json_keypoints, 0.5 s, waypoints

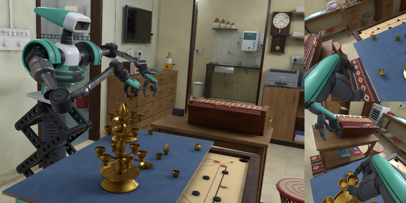R 444 63 273, -24 30 -92, 76 65 2, 13, tips 15 29 124, 16 69 125, 7 45 63, -10 43 56, -22 41 51. L 461 301 253, 0 -36 -93, -100 1 -1, 28, tips 15 -17 124, 15 -77 125, 6 -43 74, -10 -40 66, -21 -39 59. Base. Camera 1144 -1456 581, -35 92 -20, 93 36 6
{"right": {"points": [471.8, 26.3, 384.3, 431.1, 52.0, 273.1, 456.1, 73.3, 273.7], "thumb": [15.4, 29.2, 124.1], "index": [15.8, 69.1, 125.4], "middle": [6.7, 45.1, 62.6], "ring": [-10.1, 43.4, 55.6], "little": [-21.7, 41.4, 50.8]}, "left": {"points": [460.6, 344.5, 364.5, 436.8, 301.3, 252.5, 485.2, 301.0, 252.7], "thumb": [14.8, -16.7, 124.4], "index": [15.0, -76.9, 125.4], "middle": [6.5, -43.3, 73.8], "ring": [-9.7, -40.5, 65.8], "little": [-21.2, -38.7, 59.3]}, "base": [0.0, 0.0, 0.000]}

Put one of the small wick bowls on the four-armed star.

{"right": {"points": [470.4, 26.1, 373.2, 434.0, 56.1, 262.4, 449.2, 69.1, 262.7], "thumb": [17.3, 42.3, 120.1], "index": [17.0, 55.1, 121.4], "middle": [6.8, 44.3, 63.3], "ring": [-10.2, 43.7, 55.3], "little": [-21.0, 40.5, 51.5]}, "left": {"points": [460.7, 344.3, 364.6, 436.6, 301.4, 252.5, 485.3, 301.1, 252.7], "thumb": [14.9, -16.5, 124.4], "index": [15.0, -77.1, 125.4], "middle": [6.5, -43.6, 73.6], "ring": [-9.7, -40.7, 65.7], "little": [-21.0, -38.6, 59.2]}, "base": [0.1, 0.2, -0.001]}
